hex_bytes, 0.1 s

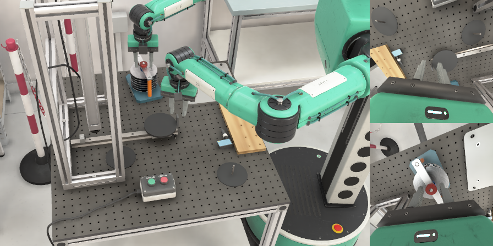R -112 1108 1406, 0 100 0, 100 0 7, 44. L 22 1055 1098, 0 100 0, -97 0 23, 30. Base. Camera 1231, 3 71 70, 100 -4 0

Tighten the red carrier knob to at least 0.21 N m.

8018007DA80080080099D800800800800800800B91800800800
